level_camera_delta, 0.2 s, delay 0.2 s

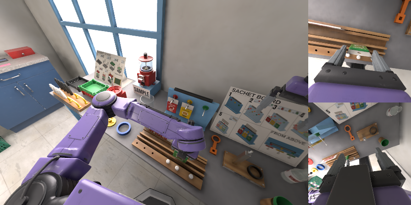R 407 263 209, 0 100 0, 71 0 -70, 94. L 133 497 190, 11 98 18, 85 0 -53, 77. Base. Camera 608, 0 69 72, 100 0 0

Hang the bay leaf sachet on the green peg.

R500500500 L500501501499500500489 B500500500
